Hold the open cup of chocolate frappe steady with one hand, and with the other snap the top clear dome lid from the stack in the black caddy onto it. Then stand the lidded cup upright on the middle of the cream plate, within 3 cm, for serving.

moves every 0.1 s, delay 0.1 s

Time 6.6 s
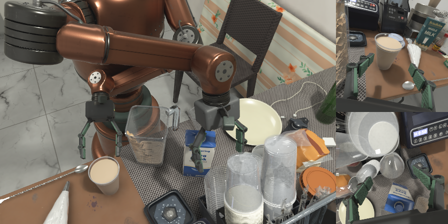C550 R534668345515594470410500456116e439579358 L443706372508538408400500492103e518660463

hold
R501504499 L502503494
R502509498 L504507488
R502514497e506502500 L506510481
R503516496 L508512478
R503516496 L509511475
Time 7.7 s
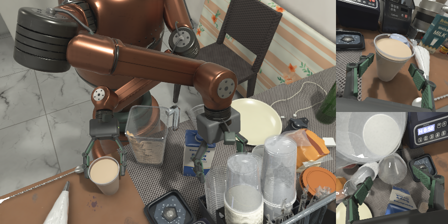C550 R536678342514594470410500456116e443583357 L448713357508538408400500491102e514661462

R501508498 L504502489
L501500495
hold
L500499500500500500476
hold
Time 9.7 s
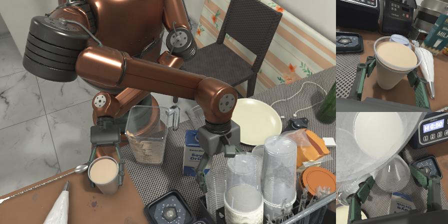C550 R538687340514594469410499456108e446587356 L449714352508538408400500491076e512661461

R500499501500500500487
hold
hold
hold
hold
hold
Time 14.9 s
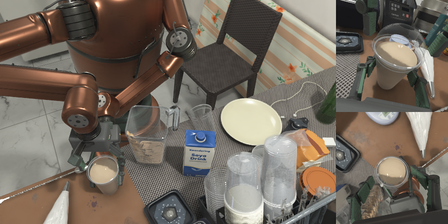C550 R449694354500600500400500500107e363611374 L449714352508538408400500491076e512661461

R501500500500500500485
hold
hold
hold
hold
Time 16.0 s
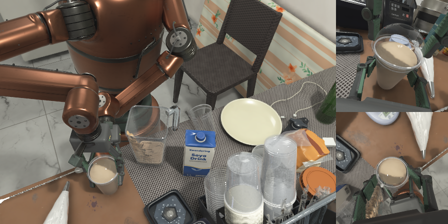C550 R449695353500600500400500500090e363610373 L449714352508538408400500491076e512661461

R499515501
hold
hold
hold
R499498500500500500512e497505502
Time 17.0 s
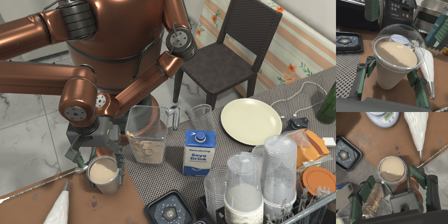C550 R448685353500600499400500500103e362612374 L449714352508538408400500491076e512661461

R468476459e489508511 L500491500
R463486453e489507511 L499481500
R461493451500499501500e491505509 L496466498500502500500
R460495450e494502506 L490455497500504500500
R460496450e497500503 L480447492499507500500
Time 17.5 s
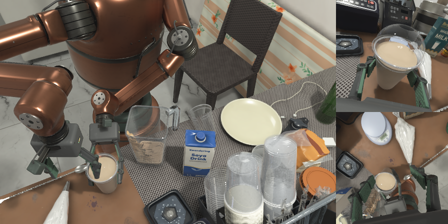C550 R437675338500600500400500500103e357616379 L449711351508538408400500491076e513658461

R460496450e499499501 L470445488499510500500
R463496454 L463445485499512500500
R467496458 L463444485500514500500
R474496467 L474440490500513500500
R481497476 L491438496499512500500
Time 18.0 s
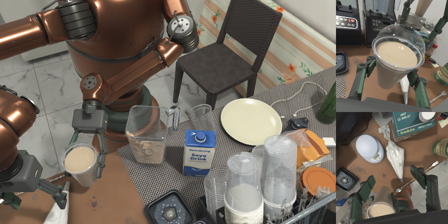C550 R418673315500600501400500499103e357615379 L436686346494538408400500507076e512645456

R490498487 L516443505499508500500
L536451513
L551461518
R501499501499500500500 L558469521
R500499501 L562475523499498500500
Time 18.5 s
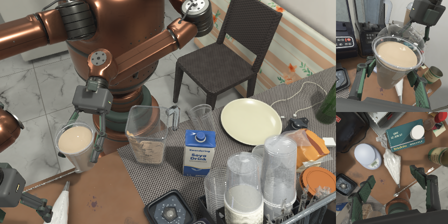C550 R413673308499600500400499499103e358614378 L440664347483538409402500518076e526629459

L564480524500496500500
L564484524500495500500
L565485524500495500500
L565486524500495500500
L565486524500495500500e541492541
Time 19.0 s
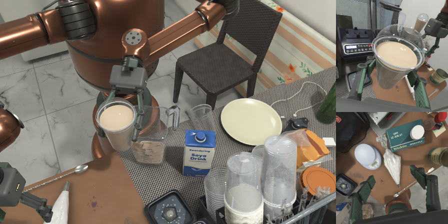C550 R413673308499600499400499499103e358614379 L467654357486537408401500515076e548622473

L565487524500495500500
L565487524500495500500
L566487525500494500500
L565488525500494500500
L565490526500495500500
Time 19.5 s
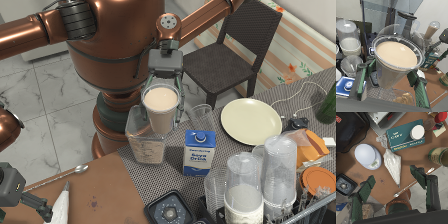C550 R413673308499600499400499499103e358614379 L498648368493537407400500507076e565618492

L564493526500496500500
L564497528501496500500
L563501529501496500500
L562506530500495500500
L560511531500496500500
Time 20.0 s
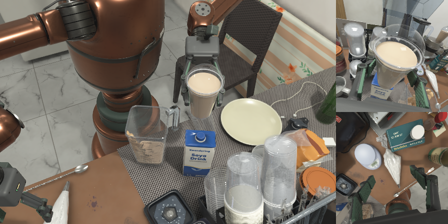C550 R413673308499600499400499499103e358614379 L526645380499538407400500501076e576614515

L557518532500497500500
L555523532500497500500
L551530533
L548535533500498500500
L543541533
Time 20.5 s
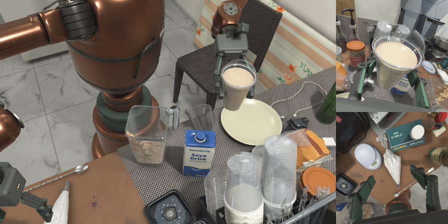C550 R413673308499600499400499499103e358614379 L549652392504537407400500496076e581621537

L539545532
L536548532
L534549531
L533550531
L532551531
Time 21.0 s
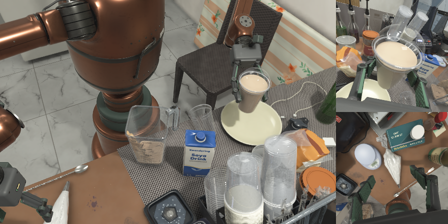C550 R413673308499600499400499499103e358614379 L568671406504537407400500495076e580636555

L531552530
L528554527
L520554520500499500500
L512552512
L504543505
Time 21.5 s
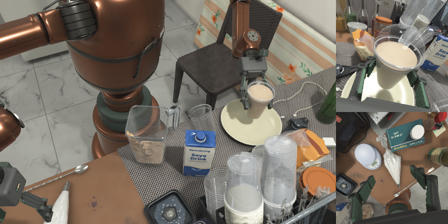C550 R413673308499600499400499499103e358614379 L582695419504537407400500495076e575655567

L501533502
L500523501
L500516501
L500508500
hold
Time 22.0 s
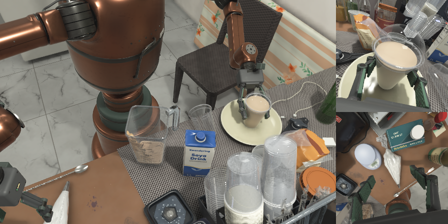C550 R413673308499600499400499499103e358614379 L584713421505537407400500494076e569668568

hold
L500499500
hold
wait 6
L500499501500500500535
L500500500
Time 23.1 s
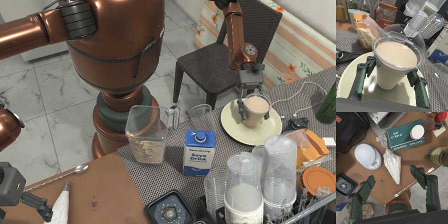C550 R413673308499600499400499499103e358614379 L584713421505537407400500494076e569668567

hold
hold
hold
hold
hold
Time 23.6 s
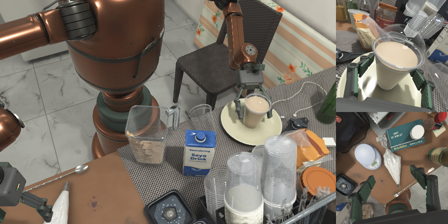C550 R413673308499600499400499499103e358614379 L584713421505537407400500494106e569668567

hold
hold
L500499505
L499498513
L498495525
L497491535
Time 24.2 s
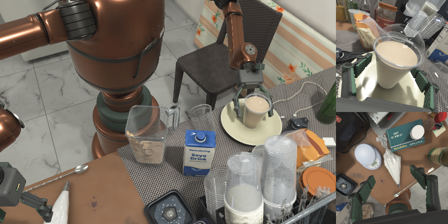C550 R413673308499600499400499499103e358614379 L584713421505537407400500494112e569668569

L498485544
L497479549
L497475549
L497474544
L498477535
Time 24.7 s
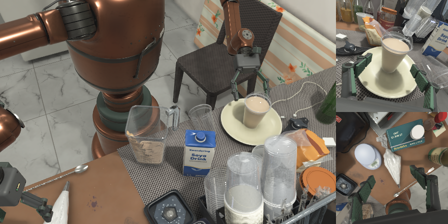C550 R413673308499600499400499499103e358614379 L583706441506538408400500494112e566660587

L499483526500501500500
L499489516
L499494508
hold
hold
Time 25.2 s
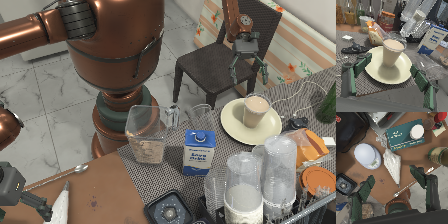C550 R413673308499600499400499499103e358614379 L582699452505538408400500495112e562653597

hold
hold
hold
hold
hold
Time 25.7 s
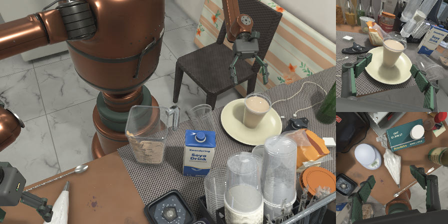C550 R413673308499600499400499499103e358614379 L582699452505538407400500495112e562652597

hold
hold
hold
hold
hold
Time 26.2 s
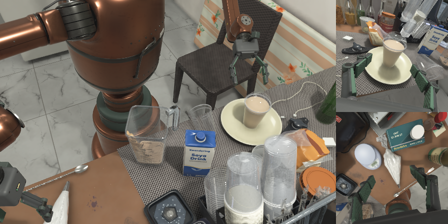C550 R413673308499600499400499499103e358614379 L582699452505538407400500495112e562653597

done
